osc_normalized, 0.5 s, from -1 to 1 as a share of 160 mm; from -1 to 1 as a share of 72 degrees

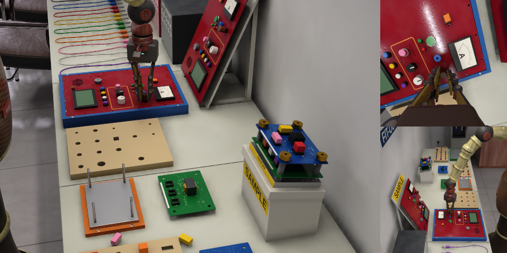R 558 256 888, 0 0 -100, 100 -6 0, 17. Base. Camera 736 -1279 1744, -2 84 -54, 100 3 1

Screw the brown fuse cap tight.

[-0.002, -0.002, -0.001, -0.003, -0.004, -0.819, 0.79, 0.000, 0.000, 0.000]
